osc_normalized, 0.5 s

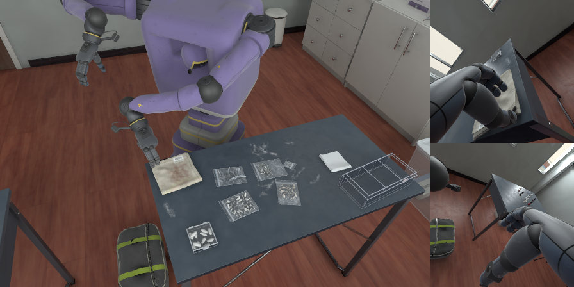R 450 -258 995, 0 0 -100, 100 0 0, 83, tips 17 -11 104, 26 92 107, 7 92 107. L 566 56 801, 3 22 -97, -47 -86 -21, 39, tips 17 -13 106, 26 -68 107, 7 -68 107. Camera 1108 574 1585, -64 -31 -70, -45 89 2

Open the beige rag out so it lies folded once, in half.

[0.000, 0.000, 0.000, 0.000, 0.000, 0.000, -1.00, 0.000, 0.000, 0.000, 0.000, 0.000, 0.000, 0.000, 0.000, 0.000, 0.012, 0.015, -0.090, -0.005, -0.010, 0.002, 0.04, 0.000, 0.000, 0.000, 0.000, 0.000, 0.000, 0.000, 0.000, 0.000]
